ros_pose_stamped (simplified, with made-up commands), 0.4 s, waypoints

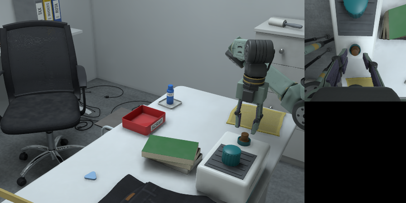R 397 193 172, 0 0 -100, 100 3 0, 44. Base. Camera 158 1101 694, 50 -74 -45, -83 -56 1
pose: {position: {x: 0.3969, y: 0.1931, z: 0.1721}, orientation: {x: 0.696, y: 0.718, z: 0.000, w: 0.001}}
gripper: {position: 0.0436}
base: {forward: 0.0000, left: 0.0000, turn_left: 0.000}

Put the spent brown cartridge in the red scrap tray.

pose: {position: {x: 0.3965, y: 0.1936, z: 0.1447}, orientation: {x: 0.696, y: 0.718, z: -0.002, w: 0.001}}
base: {forward: 0.0001, left: -0.0001, turn_left: 0.000}
